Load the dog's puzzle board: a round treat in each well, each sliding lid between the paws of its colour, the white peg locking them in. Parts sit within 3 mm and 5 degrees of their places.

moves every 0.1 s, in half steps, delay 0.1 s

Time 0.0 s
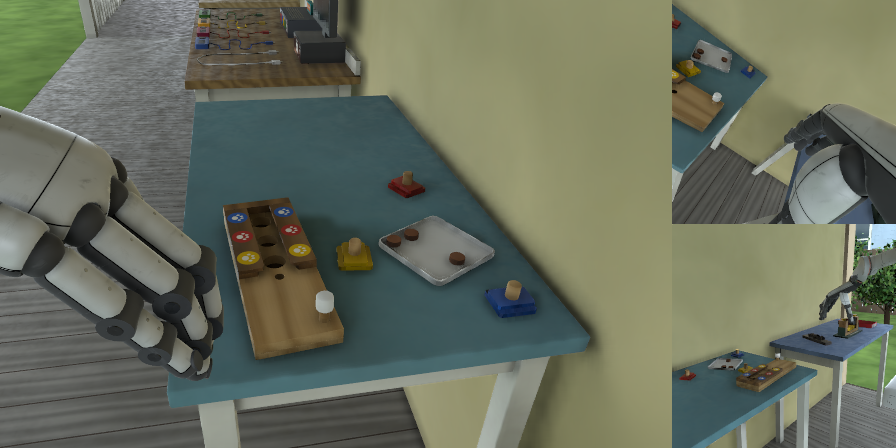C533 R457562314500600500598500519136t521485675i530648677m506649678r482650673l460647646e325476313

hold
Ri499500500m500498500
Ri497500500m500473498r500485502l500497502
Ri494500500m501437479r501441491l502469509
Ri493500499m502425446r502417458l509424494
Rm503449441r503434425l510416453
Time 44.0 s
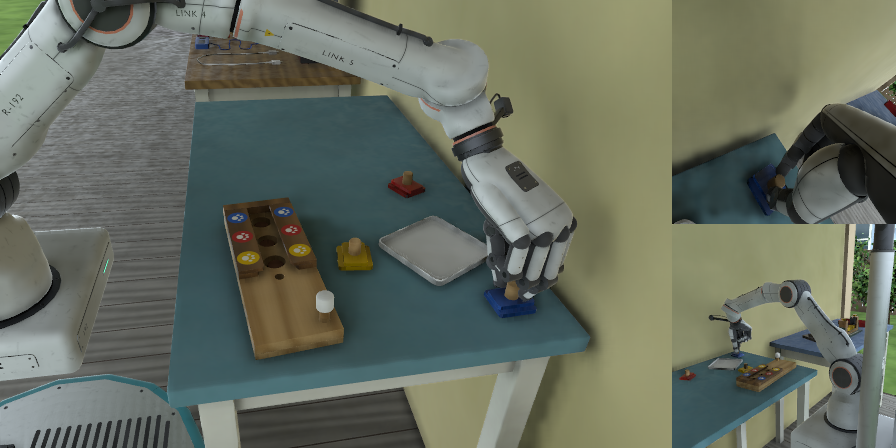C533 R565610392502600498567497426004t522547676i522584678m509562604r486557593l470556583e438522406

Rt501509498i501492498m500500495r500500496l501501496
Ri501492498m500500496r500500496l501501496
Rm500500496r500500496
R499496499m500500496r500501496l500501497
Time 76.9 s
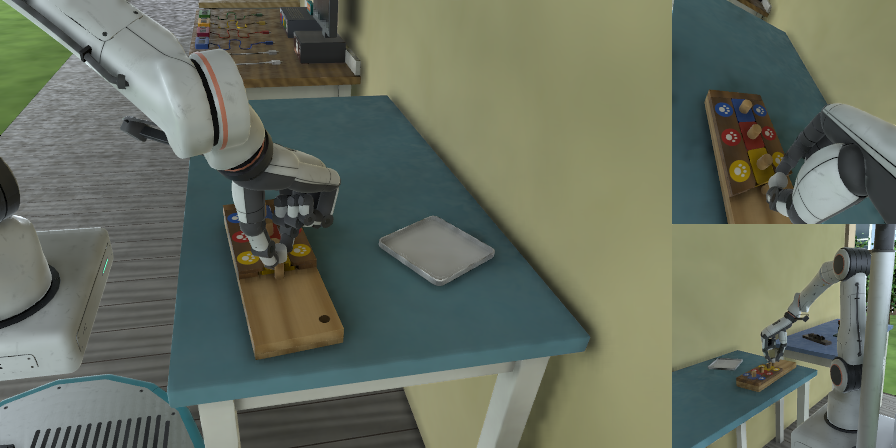C533 R483601397502600503548496588007t522547676i522585678m510564589r486560580l469559572e383496398

R497512500
hold
R499502499
hold
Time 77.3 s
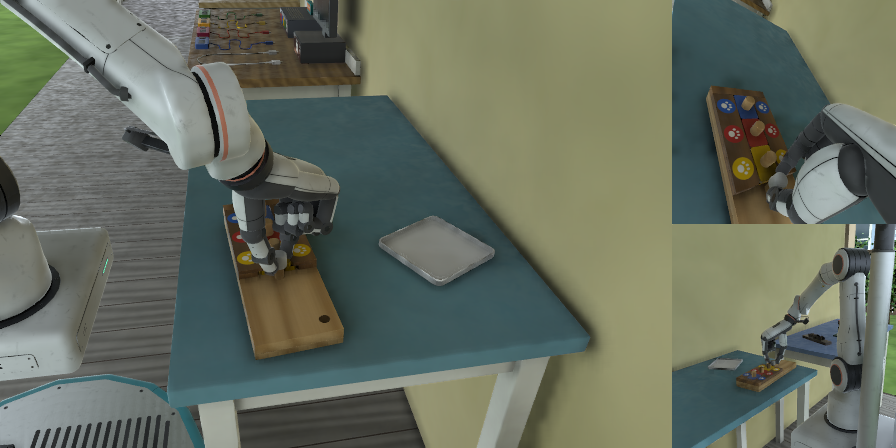C533 R482604397502600503548496588007t522547676i522585678m510564589r486560580l469559572e384496397

hold
R500498500t501506499i501494498
Rt500502500i500498500
R499498501t500499500i500501500
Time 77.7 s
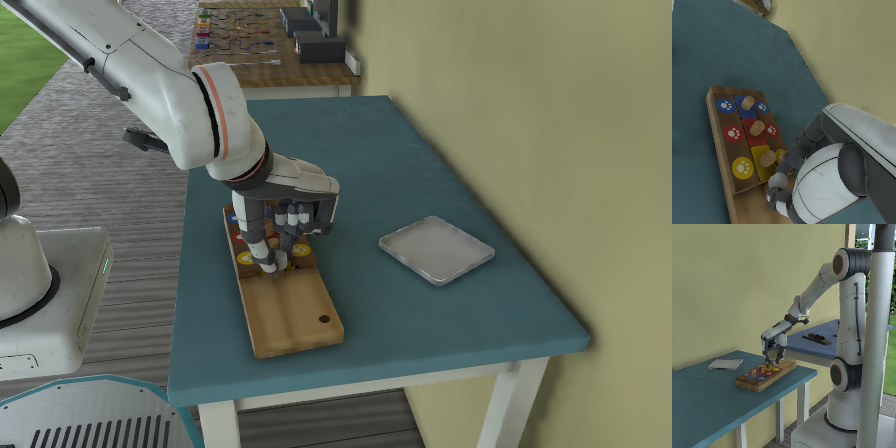C533 R483604397502600503548496588007t522546676i522585678m510564589r486560580l469559572e384496397

Ri500501500
Rt500498500i500502500
R499496499t500498500i499502500
R499484499t500494500i499506500m500499502r500499502l500499502
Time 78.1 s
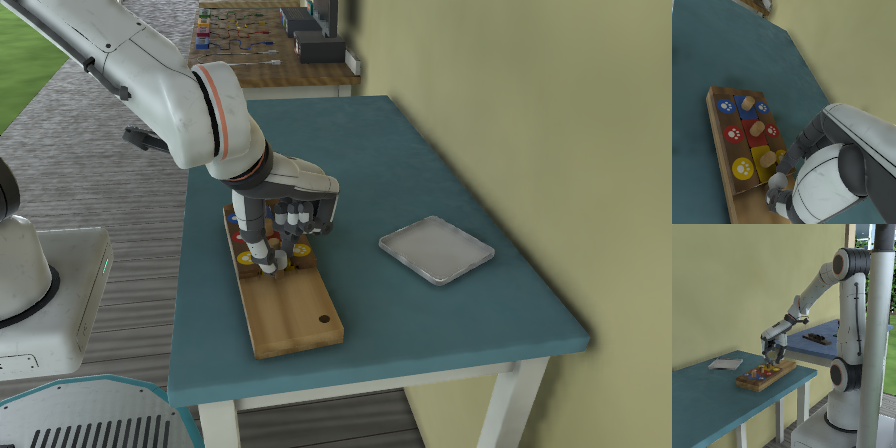C533 R482604397502600503548496588010t521544676i522587678m510564589r486560580l469559572e384496397

R500472500t500494500i499507500m499501505r500496504
R499454499i500506500m499500507r500498508l501497507
R496440496t500498500m499498511r500499506l501498505
R483432483r500500504
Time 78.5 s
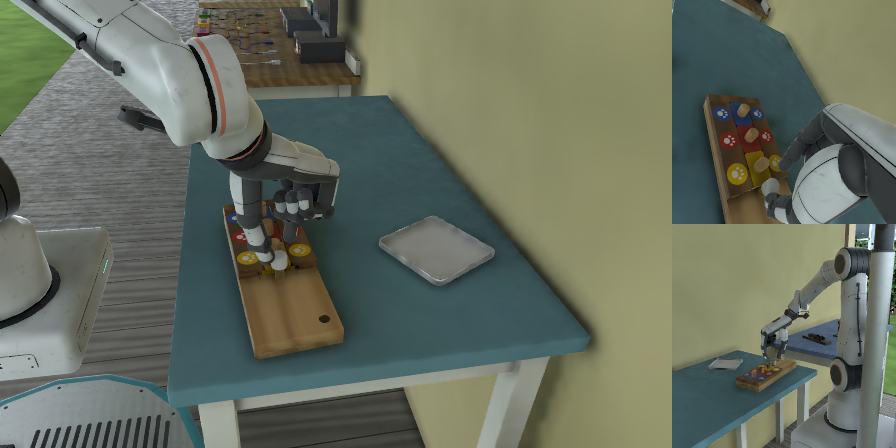C533 R482596397502600503548496588020t521538676i522595678m509564596r486557586l469556578e381496398

R471430472m500500503r500500503l500500502
R464434465m500500503r500500503l500500502
R463442464m500500503r500500503l500500502
R472458471r500500503l501500502
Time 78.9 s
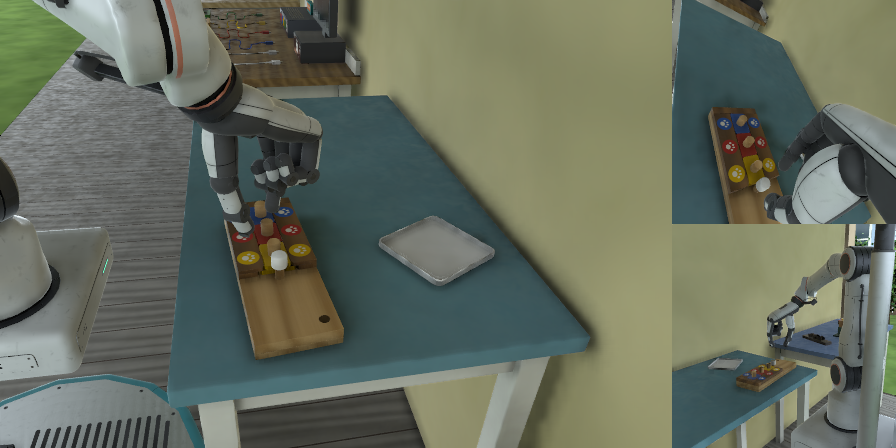C533 R476581391503600503548496588020t521538676i522596678m509562603r486557590l469556581e374496401

R482474481m500500502r500500503l501500502
R492488491l501500502
R497496497l500500502
Rl500499502
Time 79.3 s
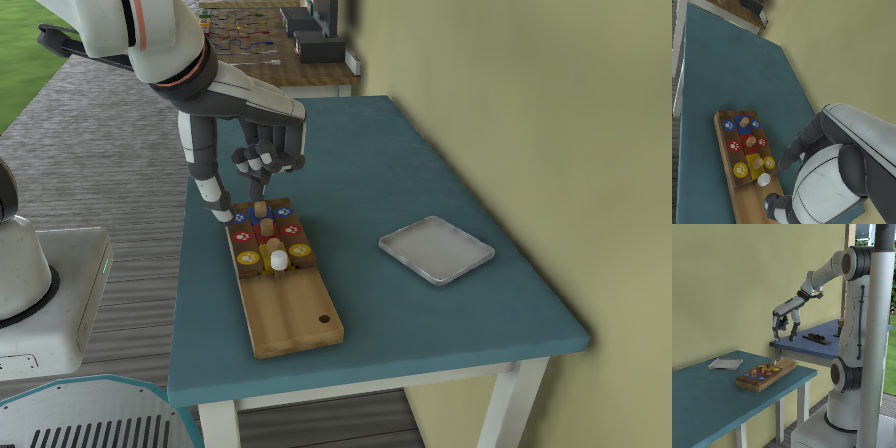C533 R473576387502600504548496588020t521538676i522596678m509561605r486557594l470556583e372496403

hold
hold
hold
hold
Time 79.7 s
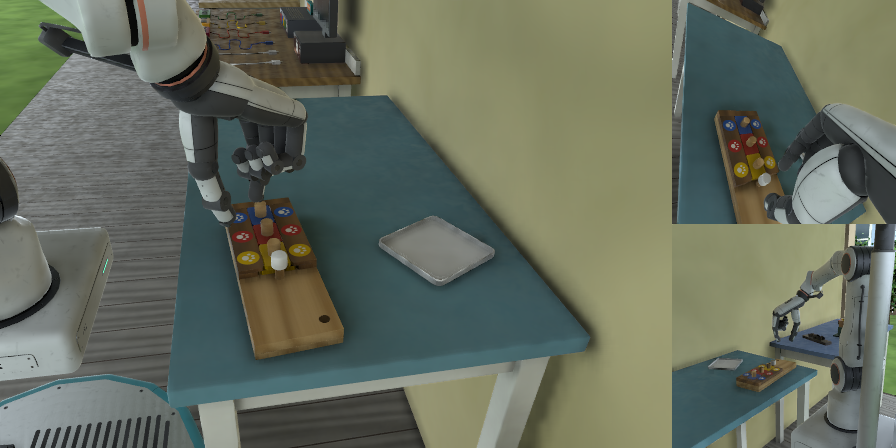C533 R473576387502600503548496588020t521538676i522596678m509561605r486557594l470555585e372496403

hold
hold
hold
hold
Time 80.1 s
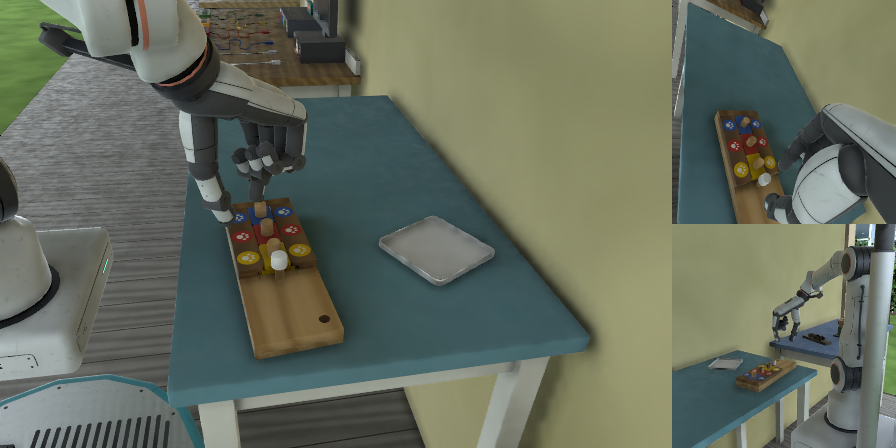C533 R473577387502600503548496588020t521538676i522596678m509561605r486557594l470555585e372496403

done
